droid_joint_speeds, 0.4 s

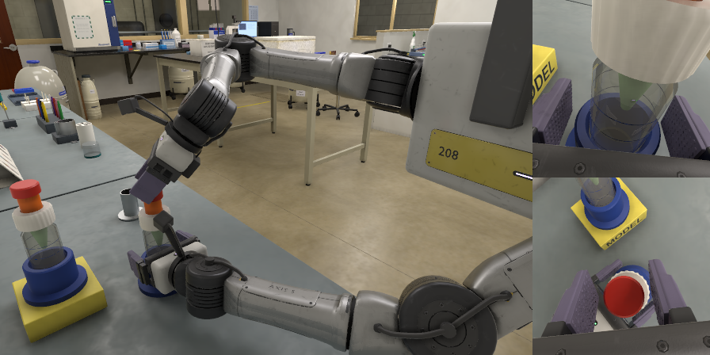R joints 104 62 -109 122 -131 77 89, 540 -338 210, 62 -26 -74, -37 -93 0, 52. L joints 48 -19 -60 46 -70 25 -80, 535 -341 68, 17 -98 -13, -98 -17 0, 89. Torso joints 291. Base. Camera 660 234 467, -50 -77 -41, -84 55 -1

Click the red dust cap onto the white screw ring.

[0.00, 0.00, 0.00, 0.00, 0.00, 0.00, 0.00, 0.26, 0.00, 0.00, 0.00, 0.00, 0.00, 0.00, 0.00, 0.00, 0.000, 0.000, 0.000, 0.000]
